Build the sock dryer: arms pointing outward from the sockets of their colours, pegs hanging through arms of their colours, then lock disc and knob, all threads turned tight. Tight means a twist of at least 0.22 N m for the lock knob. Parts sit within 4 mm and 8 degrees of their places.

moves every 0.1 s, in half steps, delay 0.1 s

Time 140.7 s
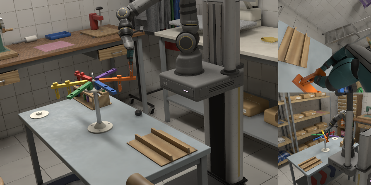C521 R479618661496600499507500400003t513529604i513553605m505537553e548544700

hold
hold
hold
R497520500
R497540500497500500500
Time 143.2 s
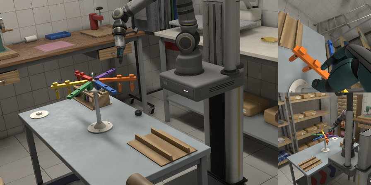C521 R465620678488599498493497400014t512521604i513558605m505537558e542544703

R411510608504532514500m500499503
R412516606504532514500m500500502
R412524606507532514500e449514540
R413532605507532514500
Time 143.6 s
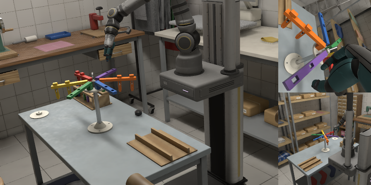C521 R449622697481598502474497403014t512521604i513558605m506536561e534546707

R415540603507532514500m500500501
R416546602507530514500
R417552597508530512500
R417556597509532514500
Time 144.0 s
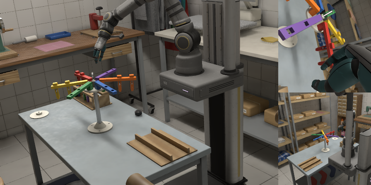C521 R434629716475596510457498410014t512521604i513558605m506536562e524549715

R418560596509532514500
R420564594509532514500
R420564594511530512500
R419564592509530511500
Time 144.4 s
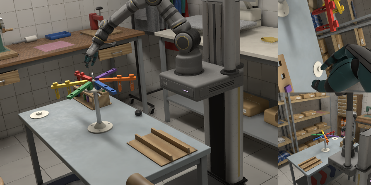C521 R418641736471593522439499421014t512521604i513558605m506536562e511559725

R417564592512530511500
R417564592512532511500
R419568589512530511500
R425574586511530509500
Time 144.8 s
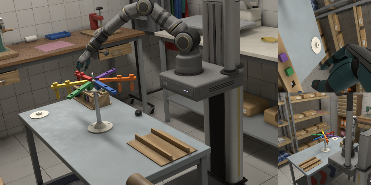C521 R406651751471590532427500432014t512521604i513558605m506536562e503569729

R435588571509524508500
R448596553508520507500
R468590530
R485570511
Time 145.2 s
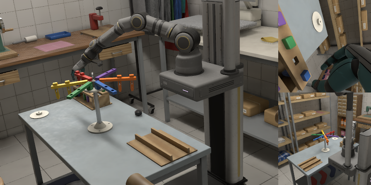C521 R395666764473587540418500443014t512521604i513558605m506536562e493587733

R496542499
R500518497502500501500
hold
hold
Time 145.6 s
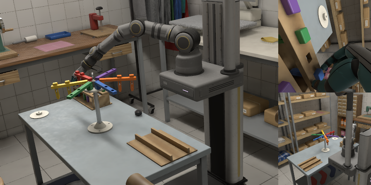C521 R394673765472587541417500444014t512521604i513558605m506536562e491595734

hold
hold
hold
R500498497
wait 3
Rt500502500i500499500
Rt500504500i500496500
hold
Rt500504500
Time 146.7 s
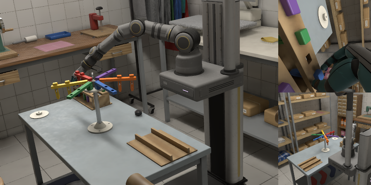C521 R394673764472587541417500444011t512523604i513557605m506536562e491595734

Rt500503500i500496500
Rt500503500
Rt500499500i500496500
Rt500498500i500496500
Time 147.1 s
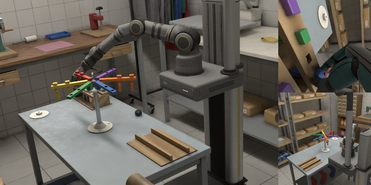C521 R394673764472587541417500444007t512525604i513553605m506536562e491595734

Ri500496500
Rt500503499i500498499
Rt501507498i501496498m500500498
Rt501506499i501498499m500500497
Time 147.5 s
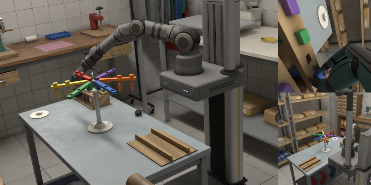C521 R394673764472587541417500444007t512524604i513550605m506536562e491595734

R500496500i500497499
R501472498m500500497
R500442500i500496499m500500497
R498404499t500504499
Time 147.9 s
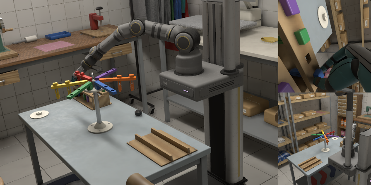C521 R394672764472587541417500444005t513526604i513551605m506536559e491594734

R500382497m500500498
R504366490t500505499i501495499m500500498
R510366480
R521380452m500501498
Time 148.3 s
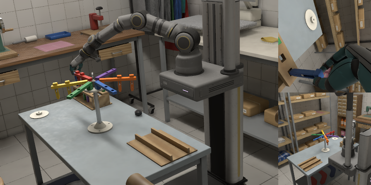C521 R395650764472587541417500444005t513526604i513551605m506537556e495579729

R533398423t501506499i501494498
R544420398
R551434385t501508498i501493497m500500499
R552444380502500501500t501509498i501492498
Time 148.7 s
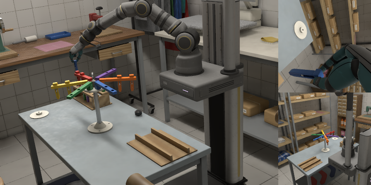C521 R399634753472587541417500444005t513526604i513550605m506538555e501567722

R553446379t501510497i501491497m500500498
R553448379t501511497
R553448379i502490496
R553448379501500498500
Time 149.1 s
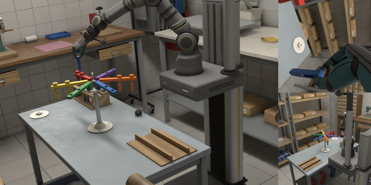C521 R409624732471586542417499444005t513526604i513550605m506538553e513554711

R552448380
R552448380
R553452379
R553456376500500500500
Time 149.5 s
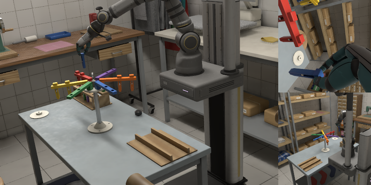C521 R419614708471586543417500444005t513526604i514550605m506538553e529547700

R554460375
R554466375
R554470375
R554476372502500501500
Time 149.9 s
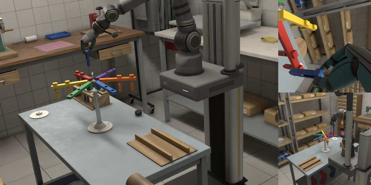C521 R428608689471585543418500443005t513526604i514550605m506538553e536545700

R555482370
R555488370
R555494370
R555498370500500500500
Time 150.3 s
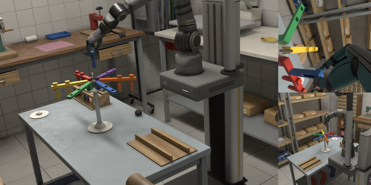C521 R438605666470585544418500443005t513526604i514550605m506538553e539545699

R556504373
R553516379
R548532391
R534550418
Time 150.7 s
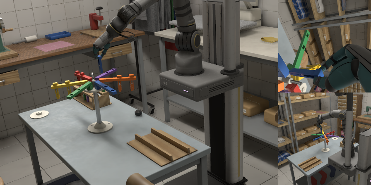C521 R448605644470585544418500443005t513526604i514550605m506538553e538546693

R519554451
R507540480500500500500i501491497
R502520494
hold
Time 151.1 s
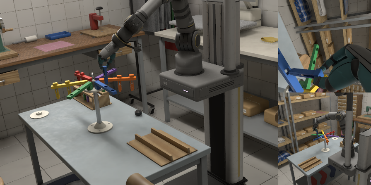C521 R453613632470585544417500444005t513526604i514550605m506538553e535548686

hold
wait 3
R497500503
R496500505
hold
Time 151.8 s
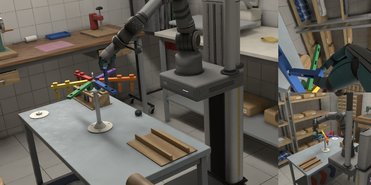C521 R453614632470585544418500443005t513526604i514550605m506538553e535548685

hold
hold
R496502502
R493504502502500501500
R492508503
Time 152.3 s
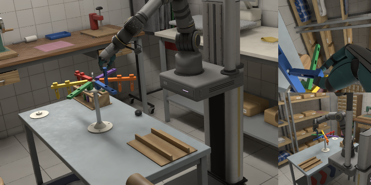C521 R453614633470585544418500443005t513526604i514550605m506538553e535548686

R496510502
R499514502e504502490
R499514502
R499512502
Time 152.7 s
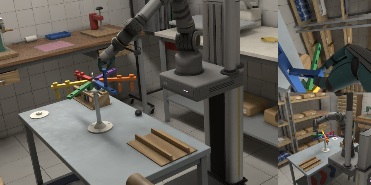C521 R452616633469584545417500444005t513526604i514550605m506538553e535548685

Rt502511497
hold
hold
hold
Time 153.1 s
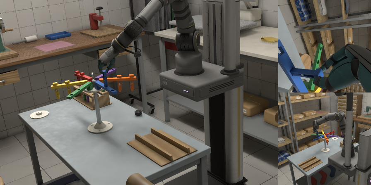C521 R452618633469584545417500444005t513527604i514550605m506538553e535548684

hold
R499518502500502500500
R499538502499504502500
R499558502500506503500
R500564503502506504500
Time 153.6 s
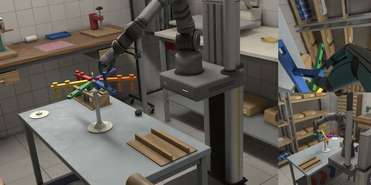C521 R452620633470584545417500444005t513527604i514550605m506538553e535549682

R500560503502504504500
R500548503500504503500
R499528502
hold
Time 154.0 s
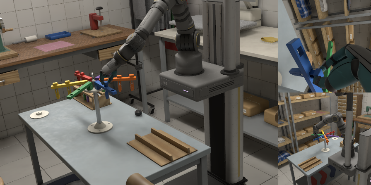C521 R452631633469583546415498447005t513527604i514550605m506538553e533551677

hold
R499500502
hold
Rt501508497i500493498
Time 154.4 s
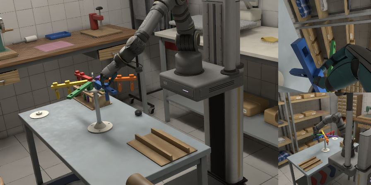C521 R452632634469583546415498447005t513527604i514550605m506538553e533551677

R499498502t500503499i500498499
Rt500499500i500501500
R499496502t500499500
R499492502t500498500i500501500
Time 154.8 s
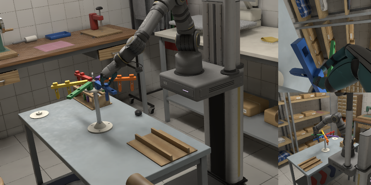C521 R452632634469583546415498447006t513526604i513552605m506538553e533551677

R497472503t500497500i500502500
R495450512498500499500t500495500i500505500m500500501
R481434542497500495500i500505500m500499505
R470434577494500489500
